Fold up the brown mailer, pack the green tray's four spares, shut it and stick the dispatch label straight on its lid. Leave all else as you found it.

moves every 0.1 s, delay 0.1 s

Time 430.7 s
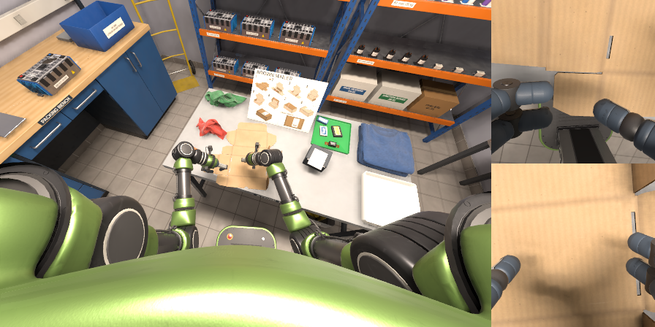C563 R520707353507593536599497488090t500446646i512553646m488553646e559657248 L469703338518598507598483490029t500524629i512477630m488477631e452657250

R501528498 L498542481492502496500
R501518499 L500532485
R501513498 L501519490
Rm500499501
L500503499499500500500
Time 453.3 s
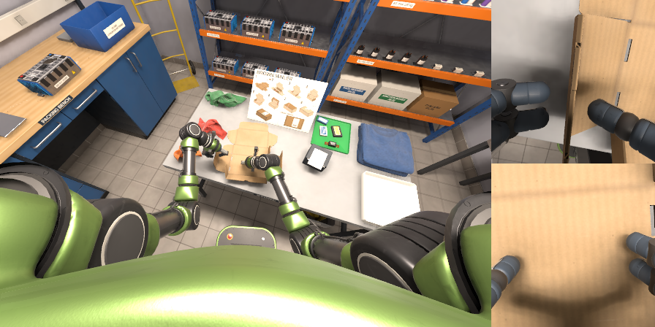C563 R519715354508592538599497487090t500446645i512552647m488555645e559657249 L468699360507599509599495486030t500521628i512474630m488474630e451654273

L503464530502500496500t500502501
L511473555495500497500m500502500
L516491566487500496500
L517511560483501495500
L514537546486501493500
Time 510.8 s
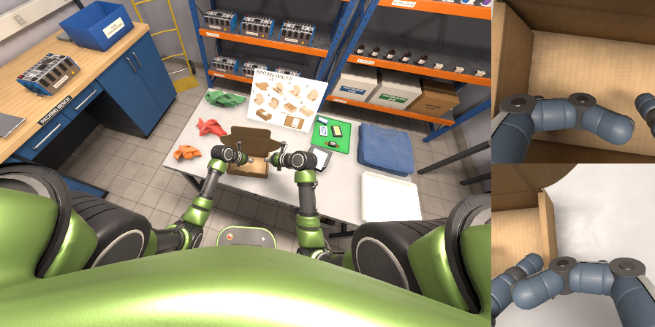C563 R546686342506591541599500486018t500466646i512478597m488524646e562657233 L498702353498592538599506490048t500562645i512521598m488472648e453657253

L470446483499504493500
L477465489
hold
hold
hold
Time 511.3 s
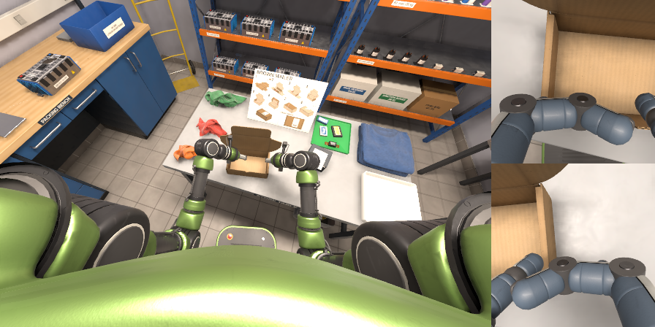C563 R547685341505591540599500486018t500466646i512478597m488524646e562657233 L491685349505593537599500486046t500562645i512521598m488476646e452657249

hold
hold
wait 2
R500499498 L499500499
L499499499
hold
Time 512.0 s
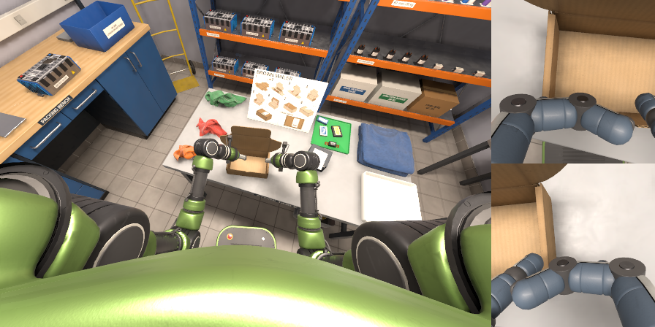C563 R547685341506591540599500486018t500466646i512478597m488524646e562657233 L491685349505593537599500486046t500562645i512521598m488476646e452657250

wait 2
Lm500499500
Lt500503500i500496514m500493502
Lt500507501i500477539m500478504
Lt500509502i500436551m500466503
Lt500508501i500418537m500459498
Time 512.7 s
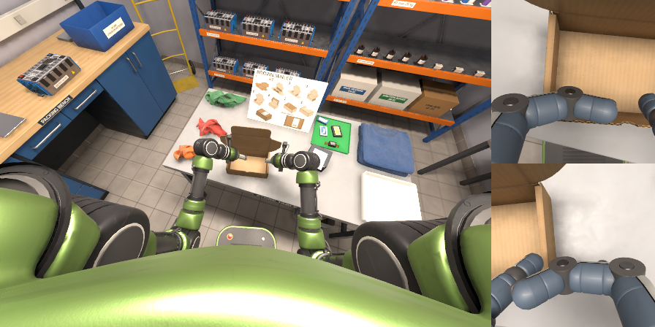C563 R547685341506591540599500486018t500466646i512478597m488524646e562657233 L490685349505593537599500486062t500567645i512512624m488463650e452657250

Lt500507500i500427512m500470496
Li500459497m500482496
Li500479495
hold
Ri500500501m500501500
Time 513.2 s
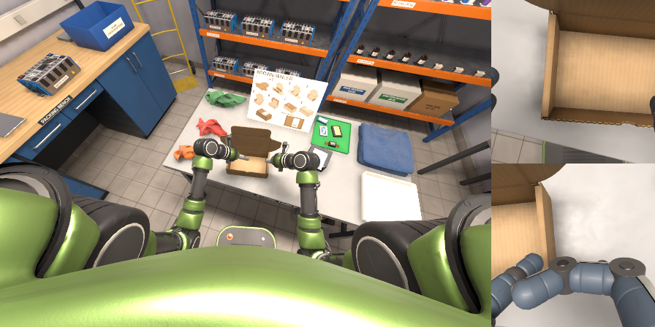C563 R547685341506591540599500486018t500466646i512478597m488524646e562657233 L490685349505593537599500486126t500576645i512429648m488426647e452657250

Rt500494502i500504515m500507502
Rt500481503i500526541m500523504
Rt500468502i500570551m500534503
Rt500468499i500586535m500542498
Ri500566512
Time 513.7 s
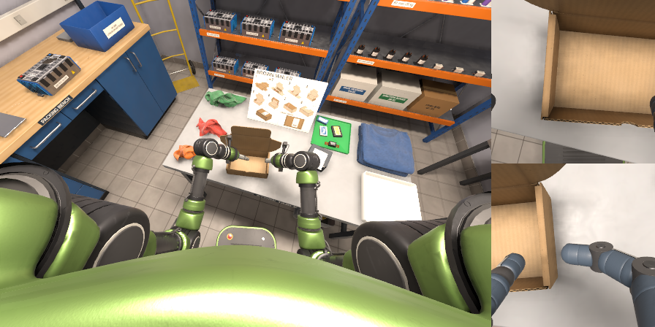C563 R547685341506591540599500486073t500443649i512516646m488550651e562657233 L490685349505593537599500486126t500576645i512426647m488426647e452657250

Rt500487497i500537496
Rt500494498i500518495
hold
R502500501t500503500i500499499m500497500 L497498502500498499500t500495500i500505500m500504500
R514502510499502500500t500512500i500489500m500489500 L482487518501492496500t500488500i500512500m500512500
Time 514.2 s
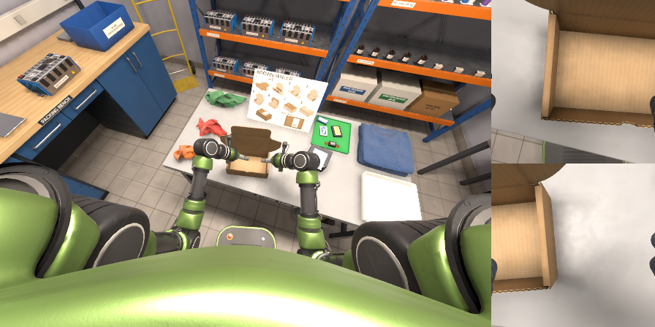C563 R547685341506591540599500486126t500425646i512572647m488573647e562657233 L490685349505593537599500486126t500575645i512426647m488426647e452657250

R529504521498504499500i500489500m500489500 L465475535503485493500t500488500m500512500
R547506532496507499500t500510499i500490499m500490499 L449463548507487493500t500489499i500510499m500511499
R561506539495509499500t500510499i500490499m500490499 L441457553509493495500t500489499i500510499m500511499
R577504541494510499500t500511500i500489500m500489500 L440453554512501500500t500489500i500511500m500511500
R589502540494511499500t500512500i500490500m500488500 L444451555514505504500t500488500i500512500m500512500
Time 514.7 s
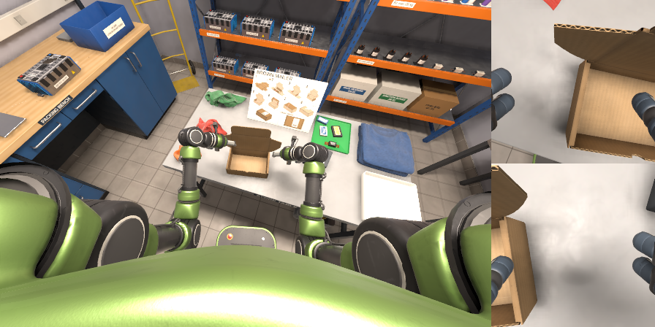C563 R561687351509593536598499479097t500442645i512555647m488557647e562657242 L476674364507590544600493498096t500557645i512443647m488444646e452657257

R600498535493512500500t500503500i500497500m500498500 L452452558514501504500t500487500i500512500m500513500
R608495529493513500500t500507500i500494500m500495500 L461455558513495502500t500488500i500511500m500512500
R614490520493512501500t500501500i500499500m500499500 L474467544509493500500t500488500i500512500m500512500
R616486512494512501500t500507500i500496500m500495500 L486480526t500488500i500512500m500512500
R617482501494512502500t500501500i500499500m500498500 L494491510t500488500i500512500m500512500
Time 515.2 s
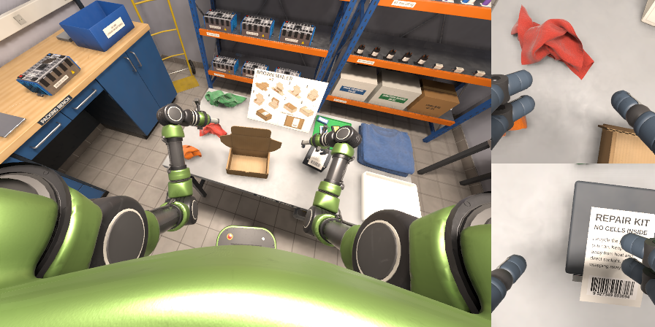C563 R601686362512596526593498464079t500451646i512547647m488549647e572653263 L460658384505582557600496498061t500539645i512460647m488462646e449653275

R616479492495512502500t500505500i500496500m500497500 Lt500488500i500512500m500512500
R614475482495511503500t500499500i500501500m500499500 Lt500488500i500512500m500512500
R612473474496511503500i500501500 Lt500489500i500512500m500512500
R607471467496510503500 Lt500498500i500502500m500502500
R601470461496510503500 Lt500493498i500505499m500505499
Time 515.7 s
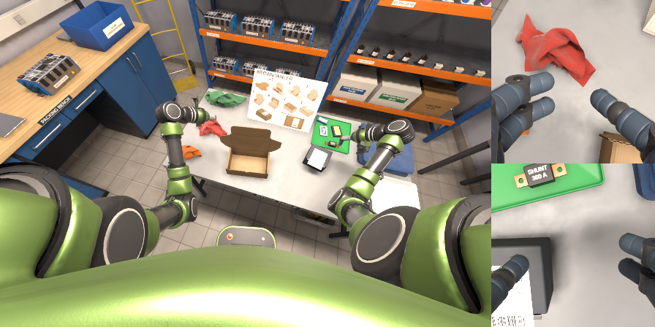C563 R644678358511598518587499451076t500453646i512546647m488546647e594643277 L459657386504581558600496500027t500522645i512477647m488479647e448652278

R589470458497509503500 Lt500499500i500501500m500501500
R574472459498508502500 Lt500494499i500506499m500505499
R550480469 Lt500500501i500503500m500502500
R527488482499503500500 Lt500498499i500503499m500502499
Lt500493498i500506499m500505499
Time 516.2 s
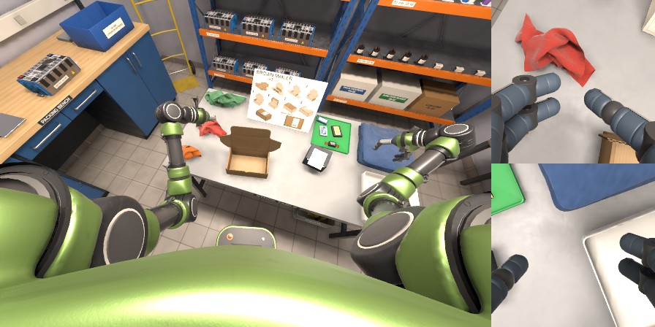C563 R674669344509599514582501442076t500453646i512546647m488546647e613632277 L459657386504581558600496500019t500518645i512482646m488482646e447652278

R502497497 Lt500501501i500500501m500500501
Li500499501
hold
hold
Lm500499500
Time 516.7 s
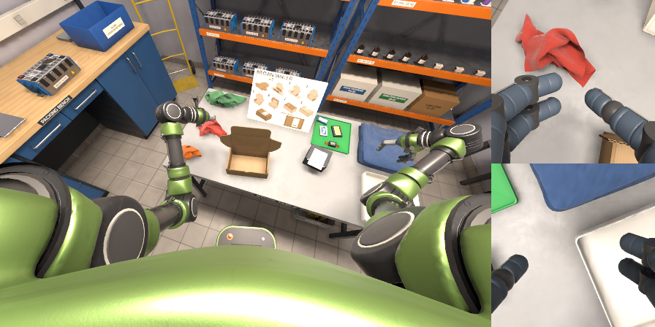C563 R676668342509599513581500442076t500453646i512546647m488546647e615631277 L459657386504581558600496500019t500519646i512482647m488483647e448652278

L499499498
R498498499 L498499498
hold
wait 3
B499497503
B497490512
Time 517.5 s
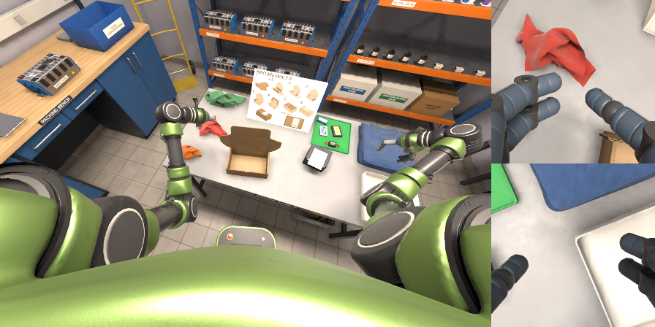C563 R676668342509599513581500442076t500453646i512546647m488546647e615631277 L459657386504581558600496500020t500519646i512482647m488482647e448652277

B495479526
B493468540
B491458551
R503501498500500501500 B490450560
B489444568
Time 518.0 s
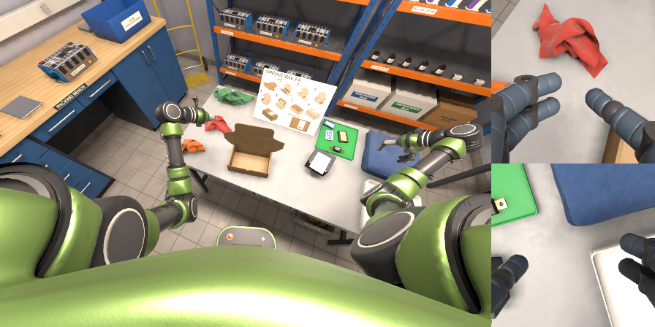C563 R676667342510599513581500442076t500453646i512546647m488546647e617631276 L459657386504581558600495500020t500519646i512482647m488482647e449652277

B488440573
B488439575
B489440574
R499499500 B489443570
B490448564
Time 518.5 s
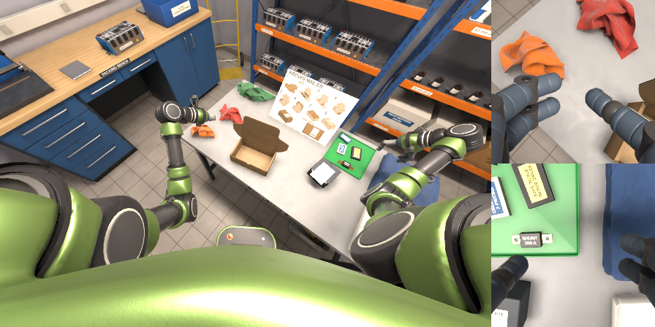C563 R676668343509599513581500442076t500453646i512546647m488546647e615631278 L459656386504581558600496500020t500519646i512482647m488482647e447652278

B491456555
B493465544
B494475530
B496486517
hold
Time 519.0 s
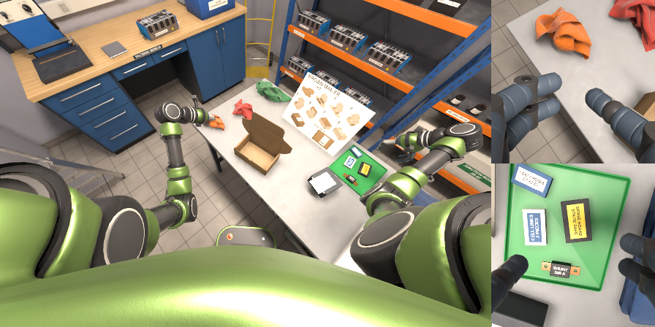C563 R675668343509599513581500442076t500453646i512546647m488546647e614631277 L458657386504581558600496500020t500519646i512482647m488482647e446652278

hold
hold
hold
hold
hold
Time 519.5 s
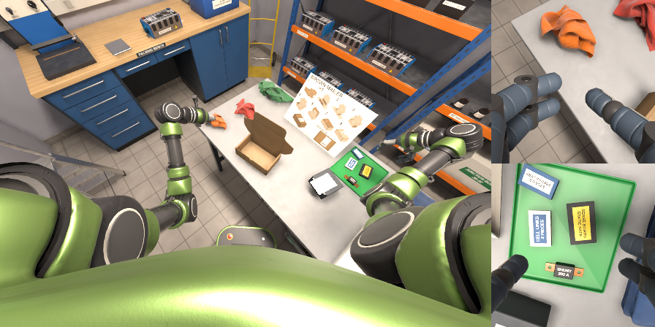C563 R676668342509599513581500442076t500453646i512546647m488546647e616631277 L459657386504581558600495500020t500519646i512482647m488482647e448652277

hold
hold
hold
hold
hold
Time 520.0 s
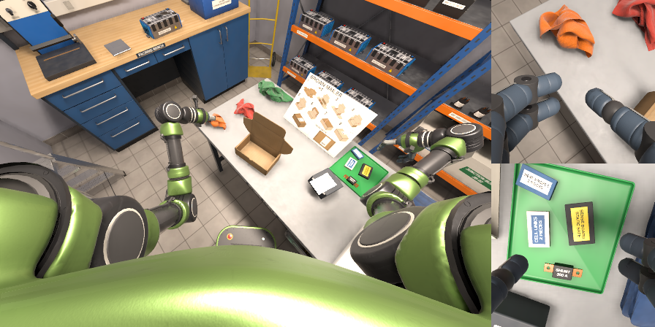C563 R676668342509599513581500442076t500453646i512546647m488546647e615631277 L459657386504581558600496500020t500519646i512482647m488482647e448652278

hold
L499500499
R499503499e500504501 L499504499e500504501
R498511499e500512501 L498512499e500512501
R498522499e500521501 L499522499e500521500
R498530499e500527500 L499531499e500527499
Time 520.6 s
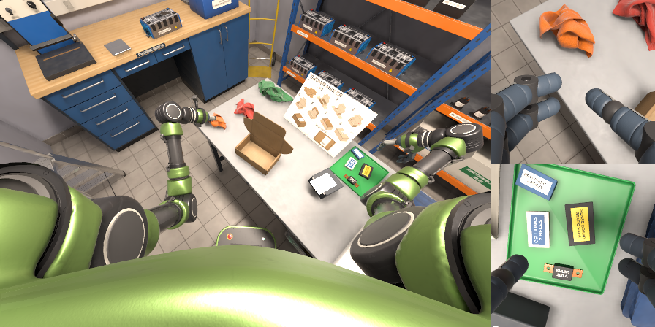C563 R676668342509599513581500442076t500453646i512546647m488546647e615631277 L459657386504581558600496500020t500519646i512482647m488482647e448652278

R499533499e500529500 L499534499e500529499
R499532499e500529501 L499533499e500530499
R499530499e500529501 L499530499e500529500
R499526499e501528501 L499526499e500529502
R499519499e501525502 L499520499e500526504
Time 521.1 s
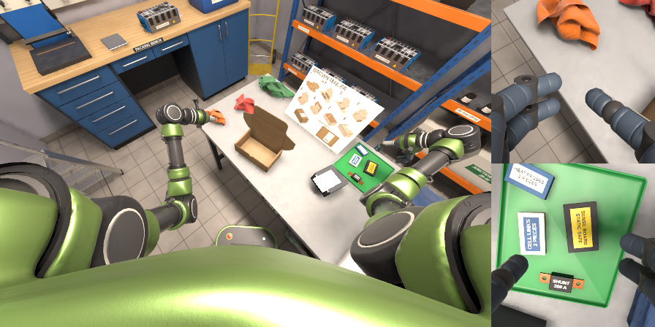C563 R676670342509599513581500442076t500453646i512546647m488546647e615631277 L459658386504581558600496500020t500519646i512482647m488482647e448653277

L499511499
hold
hold
hold
hold
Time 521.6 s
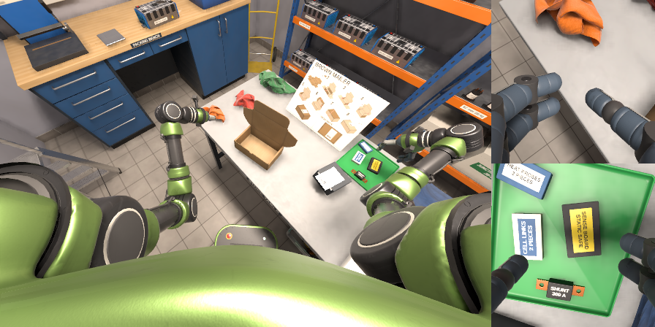C563 R676668342509599513581500442076t500453646i512546647m488546647e615631277 L459657386504581558600496500020t500519646i512482647m488482647e448652278

R501517499
R504535499500499500500
R505551497500498500500
R505554496
R503541495
R501524496500499499500
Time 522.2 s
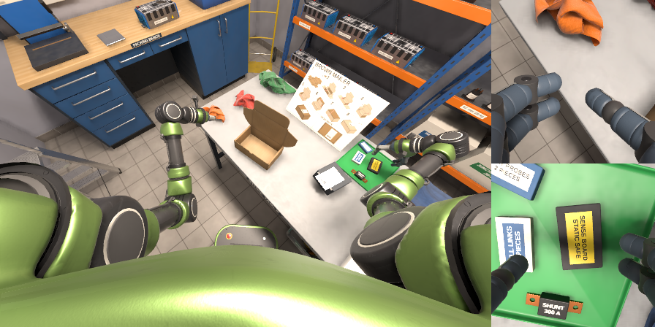C563 R677680342508599513582501443076t500453646i512546647m488546647e616631276 L459657386504581558600496500020t500519646i512482647m488482647e448652277

R499509498
hold
hold
hold
R500511499t500504500i500496500m500496500
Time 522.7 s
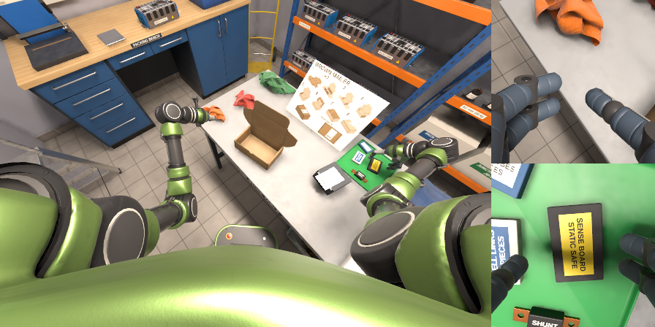C563 R678687342509599513583500444076t500453646i512546647m488546647e616631276 L459657386504581558600496500020t500519646i512482647m488482647e448652278

R501523499t500505500i500495500m500495500
R501529499t500505500m500495500
R501526499t500505500i500495500m500495500
R500517499t500505500i500495500m500495500
Rt500505500i500495500m500495500
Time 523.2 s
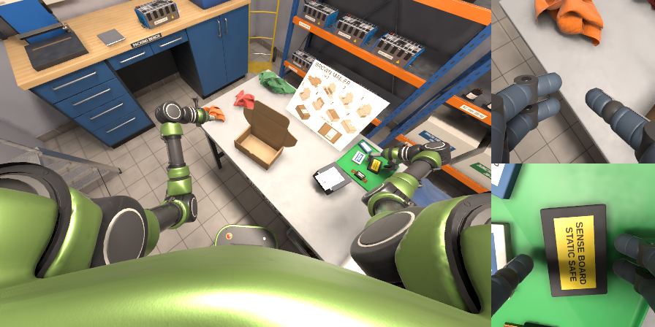C563 R678694342509599513583500444066t500458646i512542647m488541647e616630277 L459657386504581558600496500020t500519646i512482647m488482647e448652278

Rt500505500i500495500m500495500
Rt500505500i500495500m500495500
Rt500505500i500495500m500495500
Rt500505500i500495500m500495500
Rt500500499i500500499m500495500
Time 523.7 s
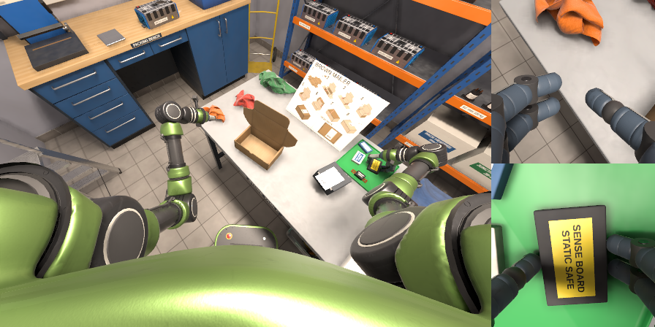C563 R679696342509599513583499444054t500465646i512535647m488536647e617630277 L459657386504581558600496500020t500519646i512482647m488482647e448652278

Rt500499500m500495500
Rm500495500
hold
Ri500500501m500495500
Rt500503500i500499501m500498500
Rt500508498i500495500m500495499
Rt500513497i500491498m500491498
Rt500513497i500490498m500489498
